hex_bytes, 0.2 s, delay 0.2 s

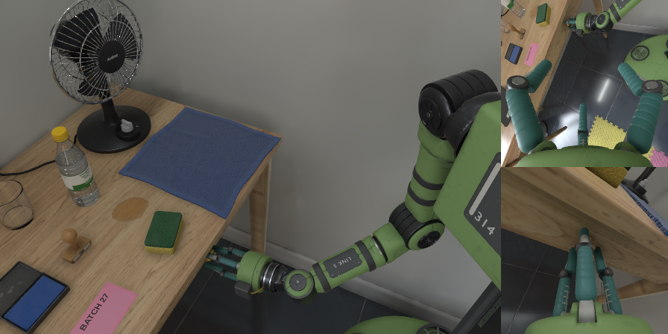R -97 849 556, -89 15 44, 10 -86 50, 34. L 100 595 171, -25 64 73, 95 3 31, 102. Camera 1523, 0 70 71, 100 0 0

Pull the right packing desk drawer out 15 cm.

7E17DD6D3800800800FFF800800800800800800000
